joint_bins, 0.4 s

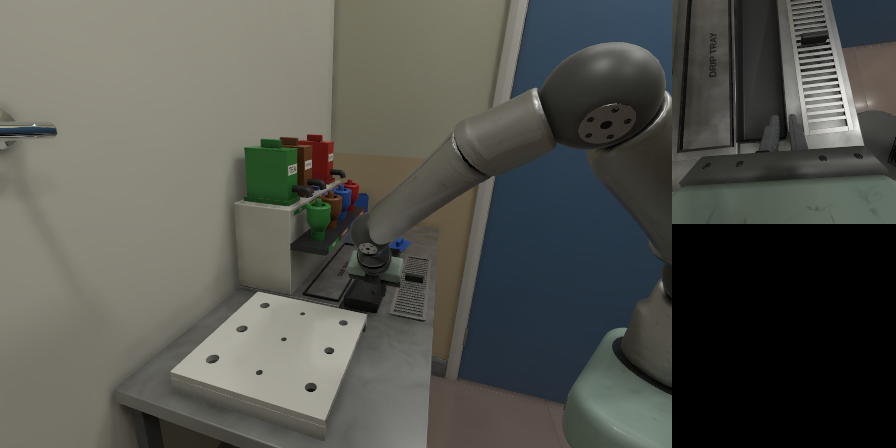R joints -68 49 -46 105 -3 38 95, 526 174 54, 28 -49 -83, -86 -51 0, 13. Torso joints 444. Base. Camera 80 697 437, 72 -62 -31, -64 -77 3

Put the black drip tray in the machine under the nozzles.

130 137 132 128 132 120 132 31 128 128 128 128
